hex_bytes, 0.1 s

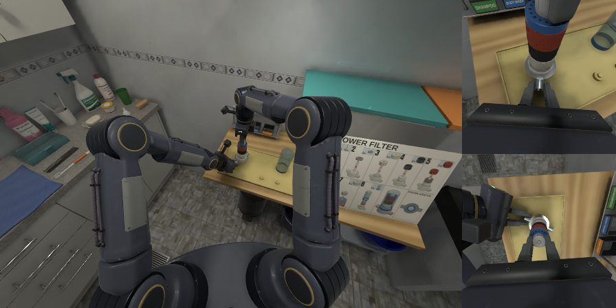R 54 534 527, 0 100 -1, 31 1 95, 23. L 17 653 492, 49 73 47, 69 0 -72, 21. Base. Camera 680, 0 76 65, 100 0 0

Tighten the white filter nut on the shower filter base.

80080080080A7FC863FEF800800800800800800FFF800800800
